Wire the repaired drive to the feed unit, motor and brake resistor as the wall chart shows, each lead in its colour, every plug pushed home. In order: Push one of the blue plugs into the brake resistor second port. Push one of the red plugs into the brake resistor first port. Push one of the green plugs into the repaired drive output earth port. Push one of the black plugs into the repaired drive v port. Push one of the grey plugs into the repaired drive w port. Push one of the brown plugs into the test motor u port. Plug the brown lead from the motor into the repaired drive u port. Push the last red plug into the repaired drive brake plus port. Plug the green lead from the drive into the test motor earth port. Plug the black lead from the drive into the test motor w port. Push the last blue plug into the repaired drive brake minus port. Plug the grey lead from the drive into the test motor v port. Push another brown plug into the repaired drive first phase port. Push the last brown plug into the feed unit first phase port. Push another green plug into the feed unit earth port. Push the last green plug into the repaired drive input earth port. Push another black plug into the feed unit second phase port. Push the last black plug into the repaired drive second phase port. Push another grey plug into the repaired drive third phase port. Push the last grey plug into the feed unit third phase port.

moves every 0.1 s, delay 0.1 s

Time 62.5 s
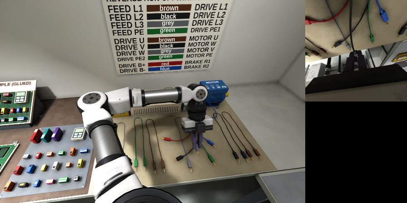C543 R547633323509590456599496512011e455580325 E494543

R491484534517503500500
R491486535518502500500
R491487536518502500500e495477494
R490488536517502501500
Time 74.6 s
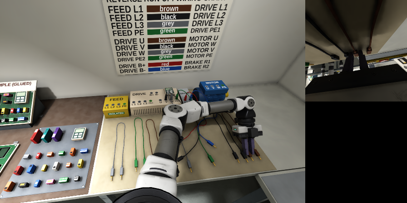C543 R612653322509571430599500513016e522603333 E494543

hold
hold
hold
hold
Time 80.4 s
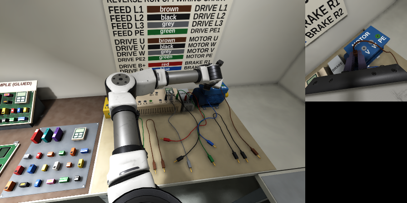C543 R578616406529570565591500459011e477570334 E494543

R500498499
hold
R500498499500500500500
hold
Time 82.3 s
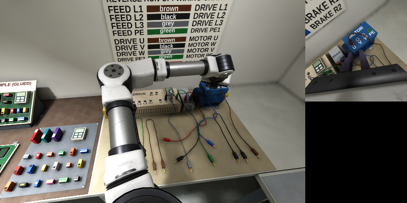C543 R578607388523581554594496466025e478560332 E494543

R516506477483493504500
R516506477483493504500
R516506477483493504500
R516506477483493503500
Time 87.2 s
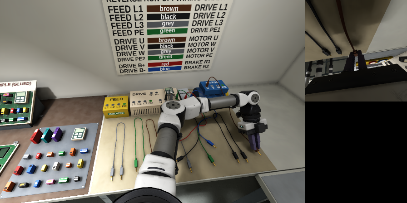C543 R616643327520579443596497528011e518596335 E494543

R472466518516504501500
R466472522516505501500
R460480525516505501500
R457484527516504501500
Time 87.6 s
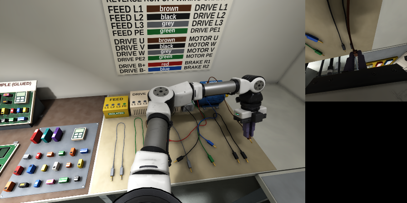C543 R602631335515592463598492520011e505583337 E494543

R456487528516504500500
R456487528516505500500
R457487527516505501500
R457487528516504501500
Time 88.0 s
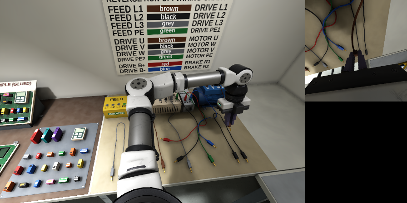C543 R583625347513598485599489512011e487575336 E494543

R456487528516504501500
R456487528516504501500
R456487528516504501500
R456487528516504501500
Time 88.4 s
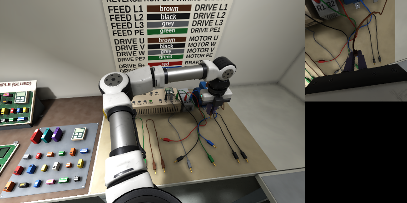C543 R564619359512599509599488503011e470568331 E494543

R457487528516504501500
R457487528516504501500
R456487528516504500500
R456487528516504500500
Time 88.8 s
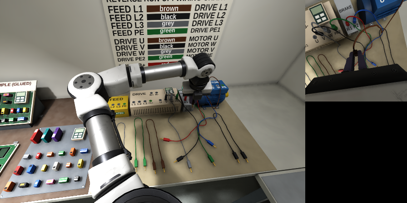C543 R545614371512594531599489494011e453564322 E494543

R456487528516504501500
R457487528516504501500e466505474
R457487528516504501500
R458489528516504501500
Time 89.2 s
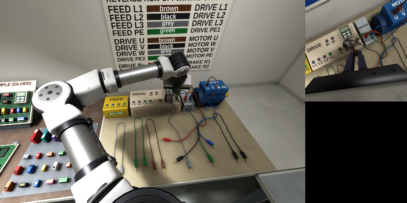C543 R526608383514584552599493485011e438566311 E494543

R461499527516504500500
R467512523515504500500
R481525515512503500500
R493534508507502500500
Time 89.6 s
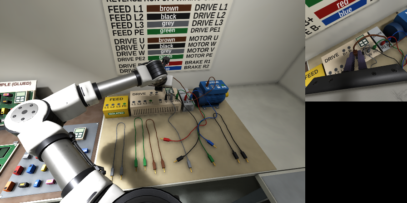C543 R512612393517572568598497479011e429573301 E494543

R500534503
R501529500501500500500
R501517499e500514501
hold
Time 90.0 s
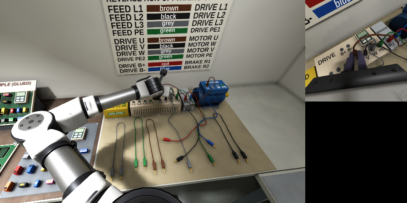C543 R512624394517570570598498478011e428582301 E494543

hold
hold
R500504499500500501500
R500509498500500502500
R500509498
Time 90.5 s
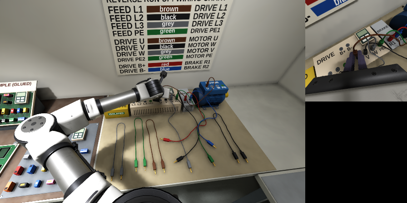C543 R512626393516570570598499478011e428583301 E494543

R500507499500500501500
R500508500
R500508500
R500505500
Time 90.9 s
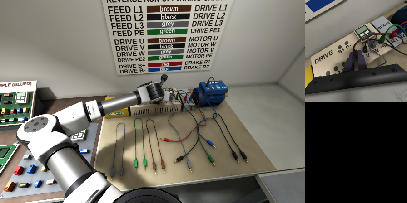C543 R512629393515570570598501478011e428584302 E494543

hold
hold
hold
R500506501
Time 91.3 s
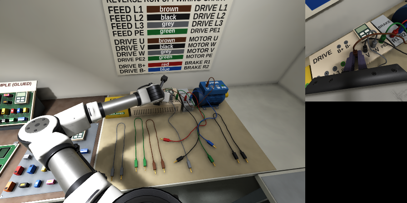C543 R512630393515570570598501478011e428585302 E494543

R500511501
R500513501499500500500
R500514502
R500514502498500500500
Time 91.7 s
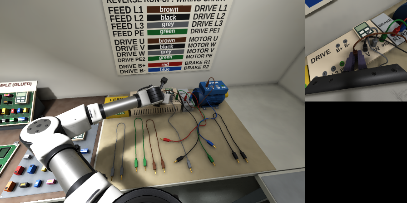C543 R512633393516570570598500478011e428587302 E494543

R500513502
R500514502497500501500
R500513502
R500509502498500501500
R500505501
R500501500499500500500
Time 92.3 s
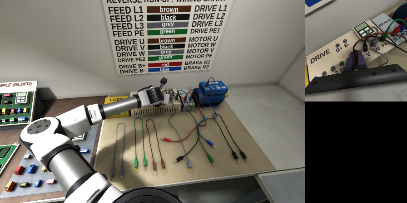C543 R512632393516570570597500478011e428586302 E494543

R500499500
R500498500
hold
hold
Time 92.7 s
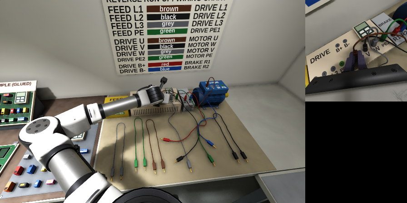C543 R512632393516570570597500478011e428586301 E494543

R500498500501500500510
R500498500501500500509
hold
hold
hold
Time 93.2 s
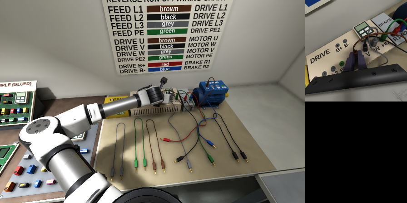C543 R512632393516570570597500478016e428586301 E494543

hold
R499496494
R497486484
R496479476498501502500
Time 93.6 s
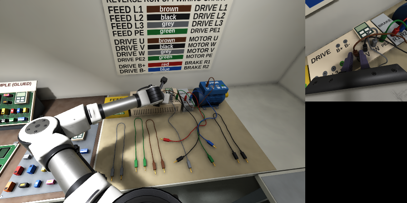C543 R512630391516570570597500478020e427584299 E494543

R497479473494504504500e494476490
R501485474490507506506e497474494
R503492478487509508500e503474501
R505497482486510509500
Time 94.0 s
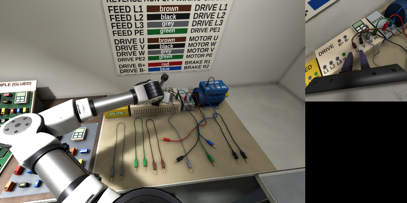C543 R511622380515577561595504471020e426573297 E494543

R506500484486510508500
R505501486486510508500
R505501486486510509500
R506502487487510509500
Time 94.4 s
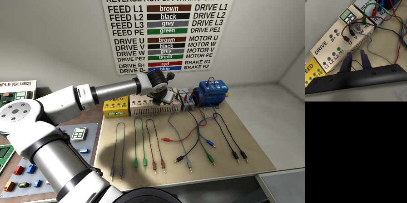C543 R513622373513590542589508455026e430565302 E494543

R506502487487510508500
R506503487486510509500
R506504487487510509500
R506505487487510510500
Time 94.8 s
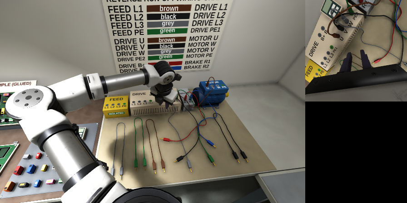C543 R516623367505598521580509440026e438561308 E494543

R505505487487510510500
R506506486488510511500
R506508486489510511500
R506509486489510511500
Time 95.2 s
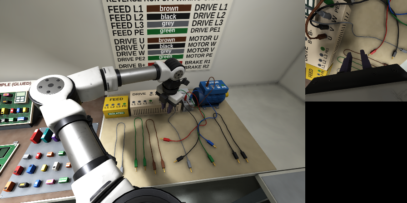C543 R519625361492600503568508428026e447559316 E494543

R506509487489510512500
R506510487490510513500
R507511487490510513500
R507512486491510513500
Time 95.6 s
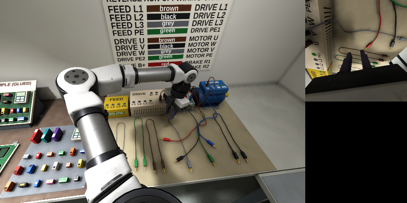C543 R521629356474596490555507417026e459559324 E494543

R507513486491510513500
R506514486492510513500
R507515487492510513500
R507515487492510514500e534506513
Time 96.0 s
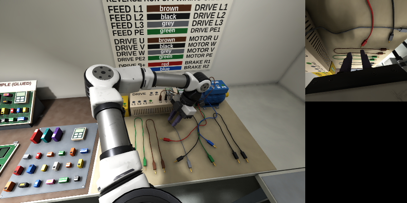C543 R524635350454587483541504409026e472562330 E494543

R507516487493510514500e536503511
R506515488494509512500e532507509
R505512490495508510500e524516508
R503508494497506507500e512515505
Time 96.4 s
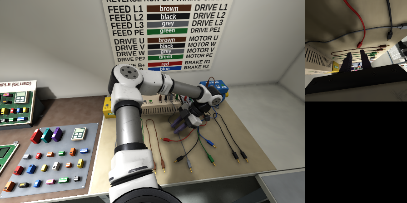C543 R527642345436574483527501404026e485566335 E494543

R502504497e504507502
Re501504501
hold
hold
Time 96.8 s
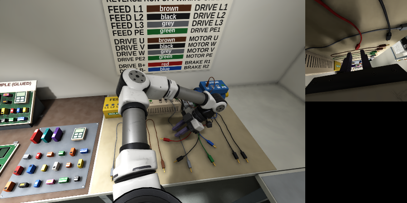C543 R528643343432571484523501403026e486569335 E494543

R493506498500500500506
R486512496500501500500
R483515494
R484516494500502500500e491499498
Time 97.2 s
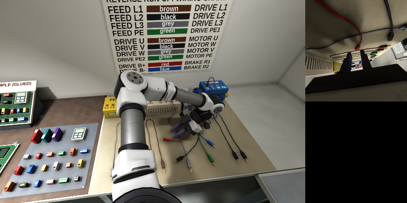C543 R524647342432571484523501403030e482570335 E494543

R485515494e493497498
R487512495500501500500
R492507497
hold
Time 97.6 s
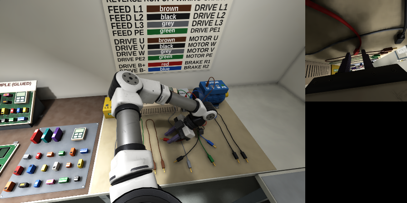C543 R518652340431571486521501402032e480570334 E494543

hold
R501500500500501500468
hold
hold
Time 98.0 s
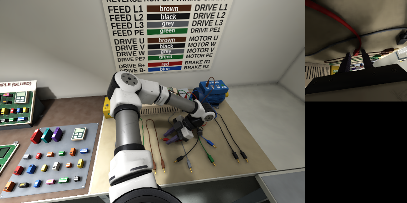C543 R518653340431571486520501402032e480570334 E494543

hold
hold
hold
hold
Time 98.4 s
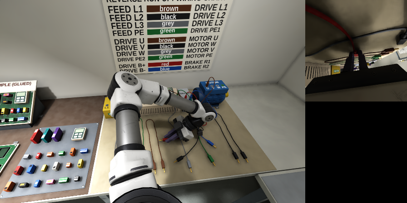C543 R518653340431571486520501402011e480570334 E494543

hold
hold
hold
R498487504503497496500e493482495
R497474509507494493500e484470490
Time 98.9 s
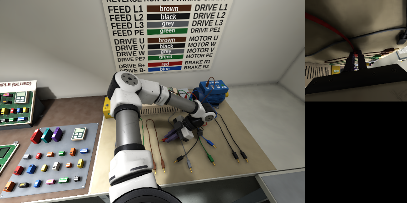C543 R518651340433573486522502402011e479567333 E494543

R496466514510492490500
R495467517511491489500
R494471520511491489500
R494476521511491489500
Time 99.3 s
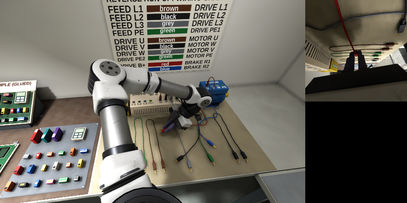C543 R516637347446584491535513407011e467555327 E494543

R493481522512491489500
R493484524512491489500e473497485
R493487525512491488500e474502486
R493490526512491488500e476504487
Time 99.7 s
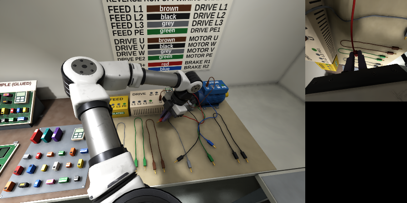C543 R513630357462593501550521416011e456552320 E494543

R493490526512491489500e475513489
R493490526511491489500e474518489
R492491526511491488500
R492491526512491489500
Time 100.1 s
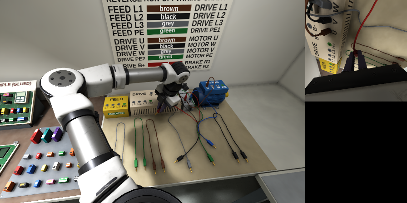C543 R509625369478597513565524428011e446558315 E494543

R493490526512491489500
R494490526512491488500
R493490526512491488500
R493490526512491489500
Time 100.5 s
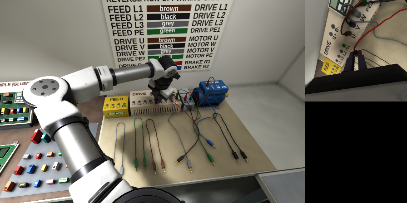C543 R506621380491596528578524442011e439560310 E494543

R493490526512491489500
R493490526512491488500e490502490
R493490526512491488500e490503490
R493490526512491489500e491509493
